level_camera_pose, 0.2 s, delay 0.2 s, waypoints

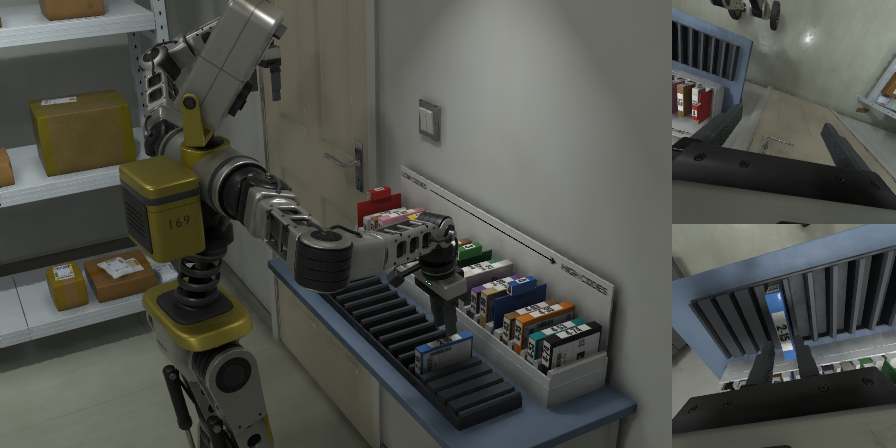R 183 821 1320, 13 99 6, -45 0 89, 28. L -203 545 2041, 0 100 0, -56 0 83, 110. Base. Camera 941, -1 41 91, 100 3 0
R546705580513599506455500589028 L449636760500600500444500583110 B500500500

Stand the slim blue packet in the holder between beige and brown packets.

R546708580512599507455500589028
